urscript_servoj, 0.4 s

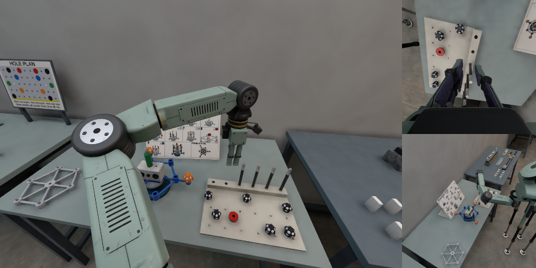R joints -25 112 78 104 66 96 20, 621 -238 194, 0 0 -100, 98 -21 0, 26. Torso joints 620. Base. Camera 242 -22 581, 81 -21 -55, -25 -97 0
servoj([-0.4384, 1.9488, 1.3613, 1.8113, 1.1511, 1.6757, 0.3483])
rq_move(200)
set_torso([0.620])
set_base([0.000, 0.000, 0.0000])

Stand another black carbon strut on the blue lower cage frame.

servoj([-0.2886, 1.9233, 1.3935, 1.7362, 1.1904, 1.6771, 0.2986])
